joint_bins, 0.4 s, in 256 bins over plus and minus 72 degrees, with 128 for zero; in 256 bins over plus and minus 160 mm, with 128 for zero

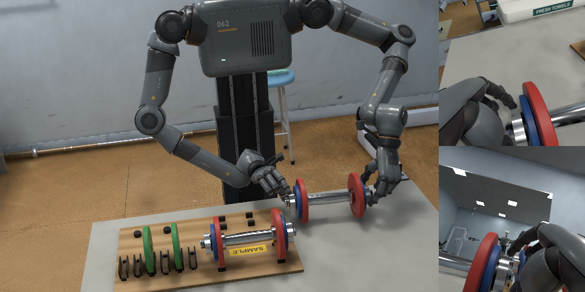R joints 16 27 -82 80 -86 -71 148, 440 39 915, 78 37 -50, 59 -19 78, 40, tips 17 8 124, 27 84 125, 6 44 75, -13 40 67. L joints 1 68 -34 115 50 -42 57, 470 272 911, -19 -41 -89, -96 -11 25, 40, tips 17 -8 124, 27 -85 125, 6 -44 75, -13 -40 67. Torso joints 799. Base. Camera 1742 -213 1775, -89 5 -46, 11 99 -9

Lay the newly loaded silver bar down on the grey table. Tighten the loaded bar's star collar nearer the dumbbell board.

130 125 129 122 128 129 131 106 128 128 128 128 128 128 128 128 128 128 128 128 128 127 128 127 127 128 128 107 128 128 128 128 128 128 128 128 128 128 128 128 128 128 128 128
